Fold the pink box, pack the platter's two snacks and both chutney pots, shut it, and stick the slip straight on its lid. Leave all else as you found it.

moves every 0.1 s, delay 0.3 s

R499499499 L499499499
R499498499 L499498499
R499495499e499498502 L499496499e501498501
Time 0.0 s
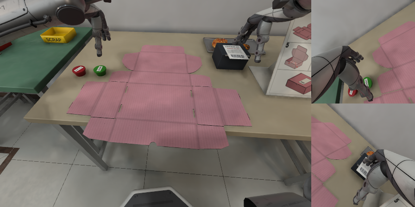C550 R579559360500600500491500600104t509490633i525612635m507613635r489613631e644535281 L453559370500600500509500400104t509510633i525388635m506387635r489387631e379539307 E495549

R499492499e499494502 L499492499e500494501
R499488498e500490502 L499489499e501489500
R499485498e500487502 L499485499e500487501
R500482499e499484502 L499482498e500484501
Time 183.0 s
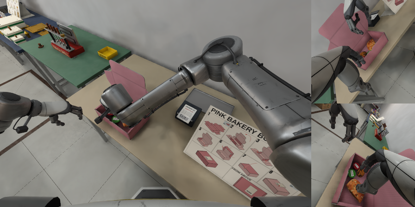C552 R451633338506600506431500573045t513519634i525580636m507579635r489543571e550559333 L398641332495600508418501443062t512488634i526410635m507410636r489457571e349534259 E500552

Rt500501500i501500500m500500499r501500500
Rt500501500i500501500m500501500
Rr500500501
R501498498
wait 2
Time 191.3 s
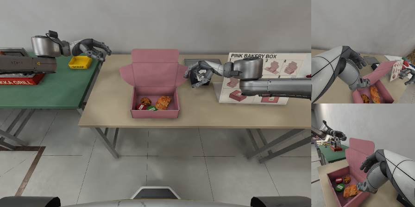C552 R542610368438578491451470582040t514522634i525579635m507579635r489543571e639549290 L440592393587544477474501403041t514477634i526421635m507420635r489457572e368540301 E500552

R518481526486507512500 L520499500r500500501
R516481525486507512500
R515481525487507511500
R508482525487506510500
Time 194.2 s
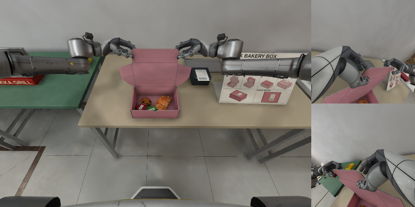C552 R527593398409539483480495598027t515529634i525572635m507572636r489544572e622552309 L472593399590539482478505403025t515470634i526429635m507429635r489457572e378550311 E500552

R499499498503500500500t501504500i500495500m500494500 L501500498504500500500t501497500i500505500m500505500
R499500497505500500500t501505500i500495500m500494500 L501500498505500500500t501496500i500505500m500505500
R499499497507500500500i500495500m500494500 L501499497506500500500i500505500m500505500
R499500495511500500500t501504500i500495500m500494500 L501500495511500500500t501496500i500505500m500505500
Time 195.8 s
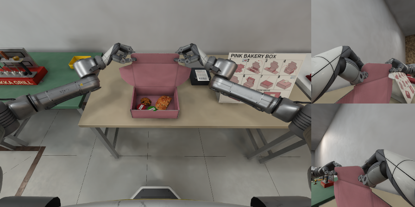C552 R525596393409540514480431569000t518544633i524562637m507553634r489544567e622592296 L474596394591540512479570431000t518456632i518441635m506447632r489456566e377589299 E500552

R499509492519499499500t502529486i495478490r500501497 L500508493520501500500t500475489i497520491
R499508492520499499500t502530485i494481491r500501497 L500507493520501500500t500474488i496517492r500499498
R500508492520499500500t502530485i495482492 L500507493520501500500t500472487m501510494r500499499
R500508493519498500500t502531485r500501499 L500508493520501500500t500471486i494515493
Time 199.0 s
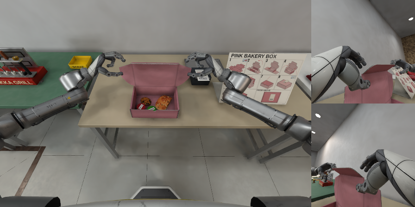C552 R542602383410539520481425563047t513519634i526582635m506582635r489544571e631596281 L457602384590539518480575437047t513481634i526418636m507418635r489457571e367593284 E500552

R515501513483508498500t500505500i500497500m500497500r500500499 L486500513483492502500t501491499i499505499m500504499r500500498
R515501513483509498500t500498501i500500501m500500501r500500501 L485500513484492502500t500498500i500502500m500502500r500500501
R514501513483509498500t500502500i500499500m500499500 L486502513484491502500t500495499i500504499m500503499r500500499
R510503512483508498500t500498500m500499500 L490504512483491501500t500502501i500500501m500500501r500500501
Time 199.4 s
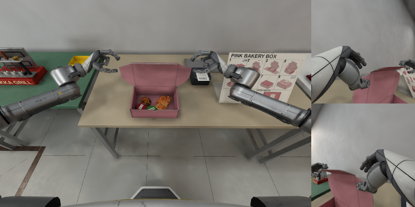C552 R549602388412544518489444582038t514525634i525579635m507579634r489544570e635587282 L450602390588545516487555418043t514479634i526420636m507419635r489457571e363584284 E500552

R505505510484508498500t500499500m500499500 L494505510483492501500
R499508507484508498500 L501508507483492502500m500500501
R494511505483508498500 L506511505483491503500t500501500
R491513503483509498500 L511514503483492502500
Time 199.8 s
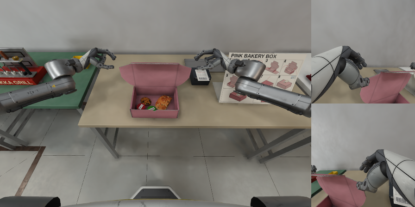C552 R555604394415551516499468595037t514525634i525578635m507579635r489544571e638575285 L444603396585550515497532405035t515474634i526423635m507422635r489457571e361573287 E500552

R488514502484508498500 L512514502485493502500
R492508501490505499500 L508508500491495502500
R497502499 L503502499
Li500500499
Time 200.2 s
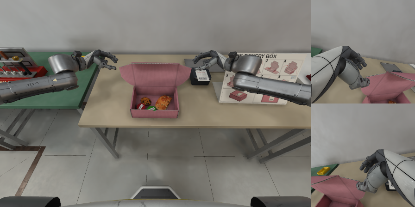C552 R554608397418555513509489599038t514523634i525578635m507578635r489544571e637566291 L446608398583555512508510401038t514476634i525422636m507422635r489457571e363564293 E500552

L500498498500500500500
hold
hold
R492502499501501500500t500502500i500499500m500499500 L507503499501499500500t500498500i500501500m500502500
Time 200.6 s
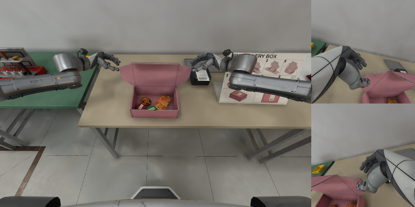C552 R551612397419557512515501599038t514523634i525578635m507578635r489544571e635564293 L448611399581558510513499401038t514476634i525422636m507422635r489457571e364563295 E500552

R485505497501503500500 L514505499t501496500i500504500m500505500
R483507496501504500500t500507499i500497500m500497500r500500499 L517506499501498500500t501495500m500505500
R485506497502504500500t500502500r500500501 L516505499502497500500t501495500i500504500m500505500
R485506497502503500500t501504500i500495500m500495500 L516506498t501496500i500504500m500504500
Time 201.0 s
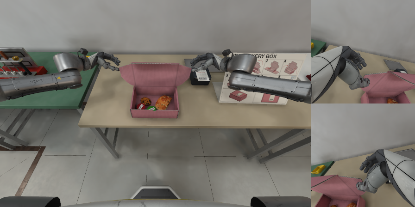C552 R550612397419557512516501599038t514524634i525578635m507578635r489544571e635566293 L449612399581558511514499401037t514476634i525422635m507422636r489457571e364565295 E500552

R485505496502503500500t500503500i500495500m500495500r500500501 L515505498502498500500t501496500i500504500m500505500
R489503497501505500500i500495500m500495500 L511504498501496500500t501496500i500504500m500504500
R494502497501506500500t501503500i500495500m500495500 L507502498501495499500t501496500i500504500m500505500
R496500498501505501500t500503500i500495500m500495500 L504500498501495499500t501496500i500504500m500504500
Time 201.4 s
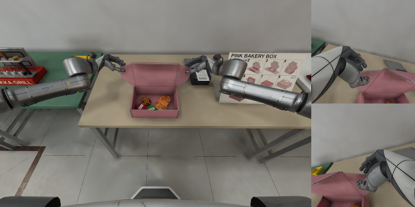C552 R543615397420557518521499598031t515528634i525574635m507575635r489543572e632578292 L456615399581558514517501401026t515470634i525427635m507428636r489457571e368575295 E500552

R498500498500505501500t501504500i500495500m500495500 L502500498500495500500t501496500i500504500m500505500
R499500498500506500500i500495500m500495500 L501499498500495500500t501496500i500504500
R500500497500506500500t500503500i500495500m500495500 L500500498500494500500t501496500i500504500m500504500
R499499497500507500500t500503500i500495500m500495500 L500499497500492500500t501496500i500504500m500506500
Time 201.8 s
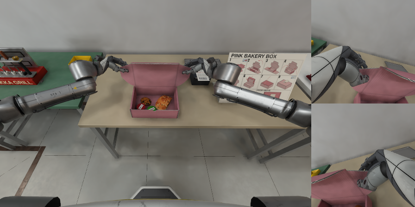C552 R540616396421557524528498596020t515532634i525568635m507568635r489544572e629587291 L460616399580557520523502403016t516466634i525432635m507434636r489457571e370584294 E500552

R499499497500509500500t501503500i500495500m500495500 L501499496500491499500t501496500i500504500
R499499495500513500500t501504500i500495500m500499500 L501499495501488499500t501496500i500504500m500506499
R498500493500516501500i500495500m500501500e485523498 L502500493500484500500t500501500i500505500m500501499
R497500492501518501500t501503501i500496500 L503500492500482500500i500505500
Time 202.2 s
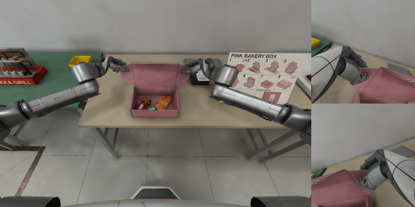C552 R540616396424557531537498593010t516536634i526562636m507562635r489544572e627592289 L460616399577557527532502405006t517461634i525437635m507439636r489457571e372589292 E500552

R497500493501519500500t501503501 L503500493500481500500t500497499i500502500m500503498
R496499493500518500500t500501500m500498499 L504500493500481499500t501492498i499501499m500506498r500500499e523524503
R494500492500518500500t500505498i499495498m500496498r500500498 L505500492500481499500t501487496i499502498m499509496r500500497e525521505
R490500488500519500500t501510496i498492497m500493497r500500497 L509500487501481500500t502485495i499504498m499511495e529522505
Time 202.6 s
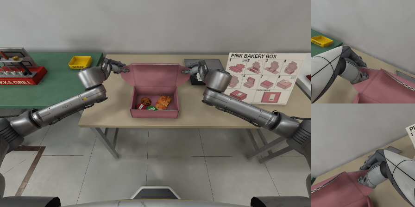C552 R540617394432556548557498582004t517539634i526557636m507562636r489544572e622602288 L460616397570557544552502415004t516462635i526443635m507440636r489457571e377601290 E500552

R486500483500519500500t501512495i497491496r500500497 L513500483501481500500t501486496r500500497e533523506
R481500481501517501500t501511496i498493497m499493497r500500497 L518500480501483499500t501488496m499512494r500500497
R476500481503515501500t500509497m499493497r500500497e462519509 L523500480502486499500t500491497i499505498m498513494r500500497
R472501484505511500500t500506498i498490496r500500497 L527501484504490499500t500492497r500500497
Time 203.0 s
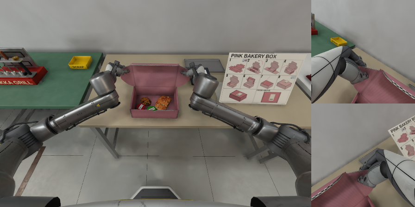C552 R539617392446556562575498567003t517540634i526556636m507562635r489544571e611611289 L460616395558556559571501430002t517459634i525444634m507439637r489457569e387610290 E500552

R472502489505506500500t500506498i497491497m500496499r500500497 L528502488505494500500t500492498i498506498m499508497r500499497
R480501494504502500500t500507497m500499500r500501497 L520501493504498500500t500490497m499506498r500499497
Rt500509497m500497499r500501497 L514501496t501489496m499509496r500499497
Rt500508497r500501497 Lt501490496
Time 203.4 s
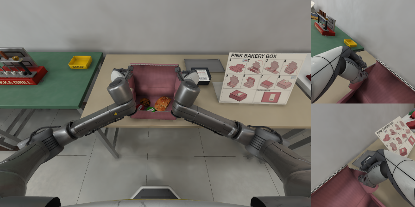C552 R533617385462554575589498546000t518544633i527558636m507559634r489544567e597619292 L466616388542554573586502449000t517457634i526440636m507443635r489457566e400619291 E500552

Rt500508498r500501497 Lt501490497r500499498
R492501498t500508497 L509502498t500491497
R492507487505497500500t500508497r500501499 L508508487505503499500t500491497r500498499e495504490
R492514475510496500500t500507498r500501499 L507515474510503499500t500491497e490511477
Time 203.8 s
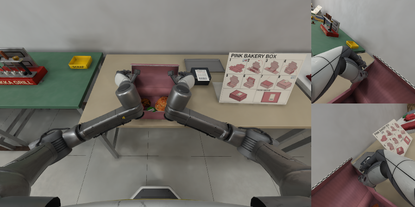C552 R529617384467550580591495540004t518544633i526566638m507561635r489545563e592622292 L470616386537550578589505455003t518455633i525434637m507438637r489455562e405622292 E500552

R491520469512496500500t500507498m499493497e504521467 L507521468512504499500t500491497e491518467
R492524471510497500500t500507497e499524462 L507526470510504499500t500491497e498523461
R493527474508497499500t500508497e496523460 L505529474508504500500t500491496e501522459
R494530477505496499500t500508497m500494497e498518464 L504531478505504500500t500491496e503520459
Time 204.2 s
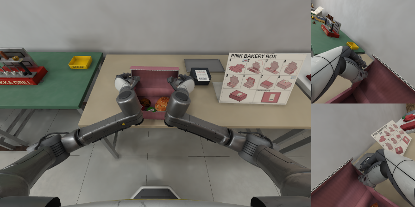C552 R529619378468544584592492540004t518544633i527566638m507562636r489546561e594625287 L470619380536544582590508456003t518455633i526433637m507437637r489454560e403624286 E500552

R497532481502497500500t500508497e503511472 L501533481t500491497e502516462
R499530484500497500500t500506498i497486496m500497498e502509475 L499531484500503500500t501491497m500511495e503514465
R499520490t500503499i499496499m499500500e501506483 L499520490t501489496i498513496m500509496e502508477
R498508496t500501500i500502501m500502501 L500508496t501488496m500507497
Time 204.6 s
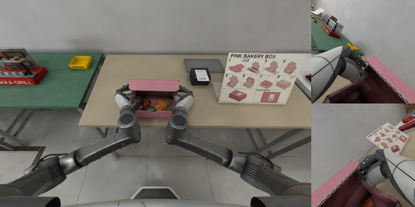C552 R528628367467532589591486539004t517543633i527567639m506560635r489546560e593634271 L469629370537532587589514457003t518455633i527432638m507438637r489453560e403634270 E500552

R499502500t500500499i500503500 L500502500t501488496i498510497
Ri500501500 L500501500t501488496
R500501500t500499500m500501500 Lt501488496i498509497
R501500498t500498500i500501500m500502500 L500501499t501488495
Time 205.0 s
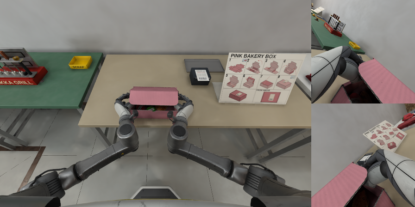C552 R528636363466531589591486540004t517543633i527567638m506560635r489546560e593637263 L468637365538531587589514456002t517456634i527436637m507441636r489453560e404638259 E500552

R500500491t499495501i499504499m499506500r500500501 Lt501488495
R501499483t499497501i498500499m500502500r500499503 Lt501489496
R508496477497498503500t499494501i499502498m500504500r500498504
R518492476494496506500t499495501i499499499m501501500r500499506e516501468
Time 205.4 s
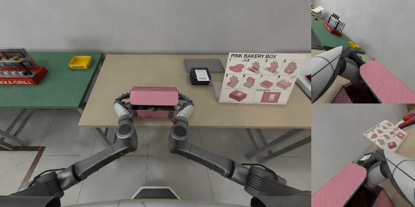C552 R529637362466532588590486540008t517542633i528569639m507563636r489546560e594637263 L467637365539531587588514455001t517456634i526437637m507441636r489453560e403637259 E500552

R524486480492494504500t499492501i500501499m500504500r500499506 L501500499t501488496i499507498
R526481484491491500500t499496500i500498499m500501500r500499506 Lt502487495
R521478488492489494500t499494500i500501499m500504500r500499504
R515476491495488489500t500498500i500499499m500501500r500499503e538473508
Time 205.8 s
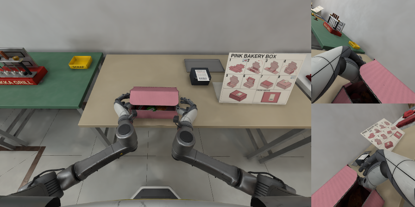C552 R532635354461535585589492544017t516536634i526571637m506567635r489545564e599637253 L467637365539531586588514455001t517457634i526437636m507441636r489453560e403637259 E500552

R510476493496487488500t499495500i500503500m500504500e535471514 Lt502488496
R506478495495487487500t500497500i500501500m500502500r500500501e531471517
R500482498495487487500t499495500i500505500m500505500e523474522
R493485501496487487500t500498500i500502500m500501500e517476526
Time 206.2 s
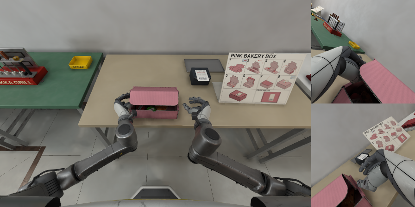C552 R541627348452547574581491558024t515530634i526570636m507570636r489543570e614629251 L467637365539532586588514455001t517456634i527437637m507441636r489453560e403637259 E500552

R487488504496487488500t499496500i500504500m500504500
R482491507495487488500t500498500i500501500m500502500
R478493508495487487500t499495500i500505500m500505500
R477493509495487487500t500498500i500502500m500501500
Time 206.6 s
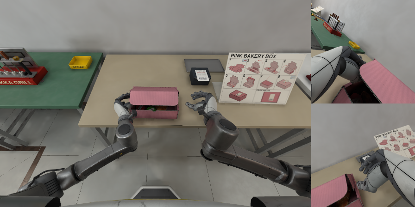C552 R541620347449562560565482574032t514525634i526574636m507574636r489543571e624617260 L467637365539532586588514455001t517456634i527437637m507441636r489453560e403637259 E500552

R476493509495486487500t499496500i500504500m500504500e494479540
R476493509495486487500t500498500i500501500m500502500e493477540
R478493509496487488500t499495500i500505500m500505500e491477538
R477494509496487488500t500498500i500501500m500501500e489477537
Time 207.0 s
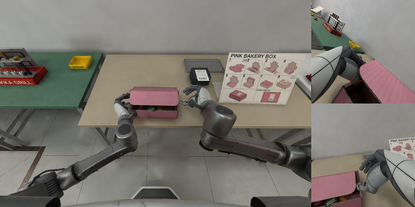C552 R532617350452575545546477586040t514522634i526578636m507577636r489543571e624610275 L467637365539532586588514455001t517456634i527437637m507441636r489453560e403637259 E500552

R477494508495487487500t499496500i500504500m500504500
R477495507495487487500t500499500i500501500m500501500 Lt503487495
R477497506495486488500t499495500i500505500m500505500
R476498505495486488500t499493500i500507500m500507500
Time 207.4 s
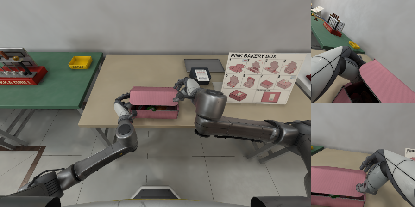C552 R522615353460586531523477594047t513518634i526581636m507581636r489543571e620600292 L467637365539532586588514455001t517456634i527437637m507441636r489453560e403637259 E500552

R476499504495487488500t499492500i500509500m500508500
R476499504496487488500t499496500
R475500503496487487500t500499500e476477527
R475499504496487487500t500501500e473475527
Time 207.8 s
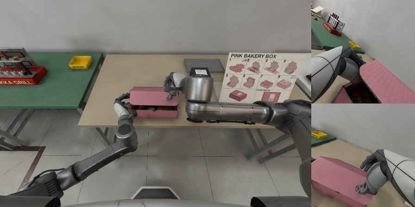C552 R513615356472595517499482598056t512514634i526586636m507586636r489543571e612591305 L467637365539532586588514455001t517456634i527437637m507441636r489453560e403637259 E500552

R475499504495487488500
R476499504495488489500
R485499502498493493500
R496499500500497498500
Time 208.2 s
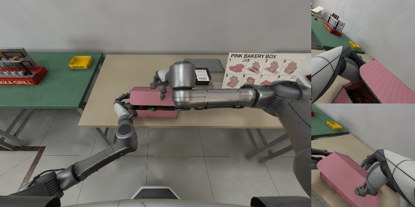C552 R503616358489599507477491597066t512510634i526592636m507591636r489543571e602582317 L467637365539532586588514455001t517456634i527437637m507441636r489453560e403637258 E500552

R501499499
hold
hold
R500499499
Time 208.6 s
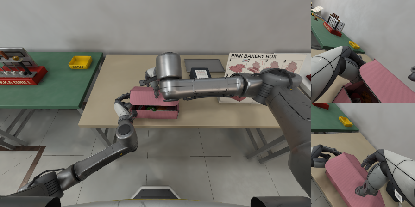C552 R497616359500600502465498594065t512510634i526592636m507591636r489543571e594577323 L468637365539532586588514455001t517456634i527437637m507441636r489453560e403637258 E500552

R500502499499500500500
R501509499498500499500
R501514499497500498500 Lt502493498i499504499m499503499
R501515499497500498500 L499500500t500501500i500501500m500501500
R501511498497500499500 Li500499500m500499500
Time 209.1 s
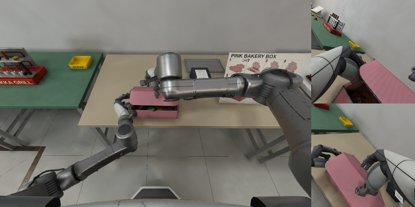C552 R497616359499600501465499594065t512510634i526592636m507591636r489543571e594577323 L467637365539532586588514455001t517456634i527437637m507441636r489453560e403637258 E500552

L498500499
Ri500499500 L498499499m500499500
L498499500
L498499495t500501499i500497500m500497500
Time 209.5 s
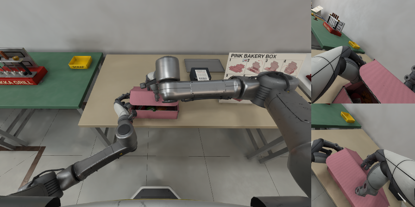C552 R497622358501600497465504594065t512510634i526592636m507591636r489543571e593579322 L467637365539532586588514455003t517459634i527437637m507441637r489453560e403637258 E500552

L498499485t499505499i499494499m500492499r500501503
Ri499498500 L492497478498501498500t500502499i500498499m500496499
L483493476494504495500t499505500i499497500m500495500r500502505e482497473
L475491483492507495500t500503500i500499500r500502505e474491473
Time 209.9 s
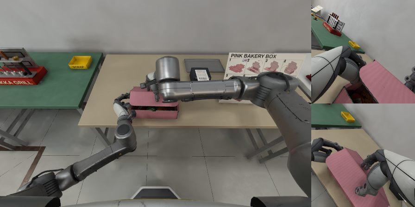C552 R497622358501600496465504594065t512510634i526592636m507591636r489543571e593579322 L466637364540532586588514454006t517460634i527435637m507440636r489453560e402637257 E500552

L472491493492510496500t499507500i499497500m500494500r500501505e466484482
L474493504494513499500t499504500i500499499m500497499r500501505e462478494
R500500500i500500499 L478495511497514502500t499506500i500496499m500495499e460473504
L481496514498514504500t500503501i500498500m499498500
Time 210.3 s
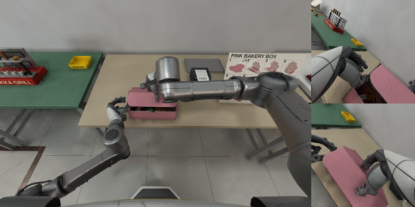C552 R497622358501600496465504594065t512510634i525591636m507591636r489543571e593579322 L462636356545535582586507450016t516465634i526432636m507434636r489455564e395636247 E500552

L483497516498515504500t499505500i500495500m499495500r500500501
L486497517498515504500r500500501
Ri500501501 L488498518499514504500t499506500i500494500m500494500
L491499519499514505500t500502500i500498500m500498500e478468523
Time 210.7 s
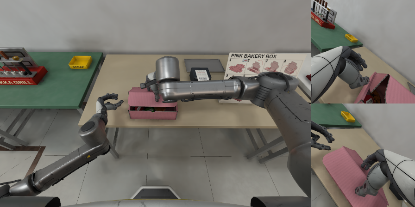C552 R497622358502600496465504594065t512510634i525591635m507591636r489543571e594579322 L451633359561542568574503432027t515472634i526428635m507428635r489457570e378624247 E500552

L494500520498515505500t499504500i500496500m500496500
L496500522498515505500
L497500523498515504500t499506500i500494500m500494500
L499501523498514504500t500503500i500497500m500497500
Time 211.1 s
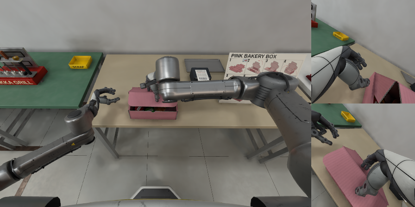C552 R497622358502600496465504594065t512510634i525592635m507591636r489543571e594579322 L446633367571547552557505418038t514477634i526423635m506423635r489457571e367611255 E500552

L501501523498514505500t499505500i500495500m500495500
L501501524498515505500t500502500i500498500m500498500
L501501524498515505500t499505500i500495500m500495500
L501501524498514505500t500503500i500498500m500498500
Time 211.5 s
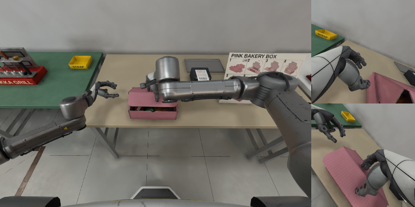C552 R497622358502600496465504594065t512510634i525592636m507591636r489543571e594579322 L445634376578553534537505407047t513481634i526418635m506418635r489457571e362599266 E500552

L501501524498514505500t499505500i500495500m500495500
L501501524498514505500t500502500i500498500m500498500
L503501524498515505500t499505500i500495500m500495500
L507503526498515505500t500502500i500498500m500498500
